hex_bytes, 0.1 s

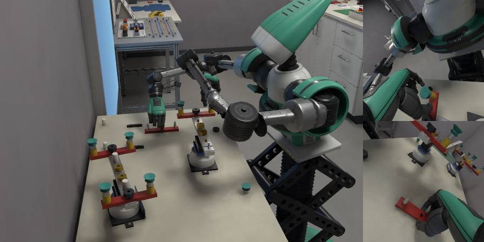R -108 769 1503, -1 100 0, 13 0 -99, 13, tips 16 26 124, 15 65 126, 6 43 74, -10 40 66, -22 39 59. L 98 588 1374, 2 100 4, -70 4 -71, 30, tips 15 -17 124, 15 -79 125, 7 -44 70, -10 -40 62, -22 -40 55. Base. Camera 786, -1 44 90, 100 3 0

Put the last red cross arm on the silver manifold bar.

800800800800800800FFF8008437E880C7657DB8017FF7F18008007F4800800800800800800800800800B298008008008008008008008008008008008007F67F2807800800800
